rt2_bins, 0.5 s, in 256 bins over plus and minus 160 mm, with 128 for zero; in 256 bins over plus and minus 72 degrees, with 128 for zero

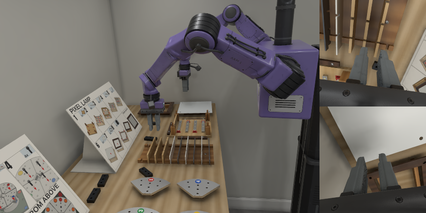R 531 -340 131, 0 0 -100, 0 100 0, 23. L 542 182 107, 0 0 -100, 99 17 0, 20. Base. Camera 169 1060 531, 34 -88 -33, -94 -33 -8

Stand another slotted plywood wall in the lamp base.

0 128 128 128 128 128 128 192 130 149 105 128 128 128 200 128 128 128
